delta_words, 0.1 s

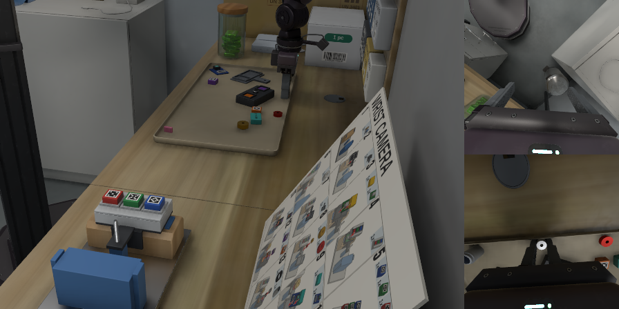R 163 482 1271, 0 100 0, -19 0 -98, 19. L -314 277 1804, 0 100 0, -48 0 88, 110. Base. Camera 1251, 2 47 88, 100 -3 0

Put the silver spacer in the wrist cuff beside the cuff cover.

R right 0 close 8 L right 0
